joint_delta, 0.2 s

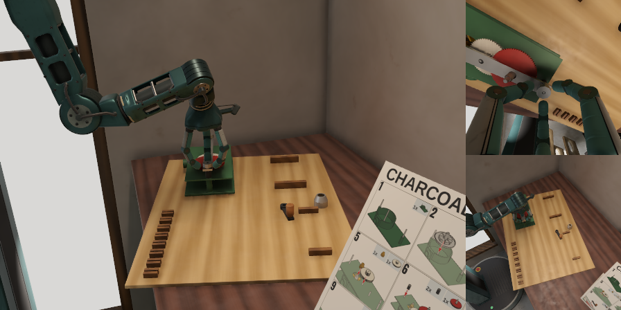R joints 9 8 102 41 -101 108, 434 17 103, 0 0 -100, -26 -97 0, 36, tips 0 -27 153, 23 13 152, -23 13 152. Torso joints 826. Base. Camera 241 -1107 562, 21 91 -37, 97 -25 -5

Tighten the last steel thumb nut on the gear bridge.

R501501496499502499491t500506500i496498500m504498500
